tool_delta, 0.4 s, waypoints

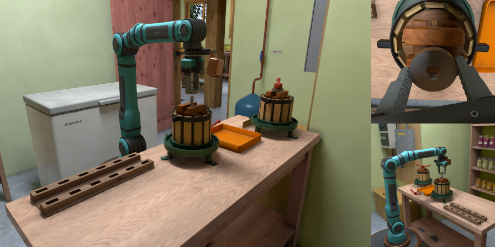R 27 206 1039, 0 100 0, 47 0 88, 57. Base. Camera 500, 0 32 95, 100 0 0

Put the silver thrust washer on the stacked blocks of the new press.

R500500530500500500490 B500500500
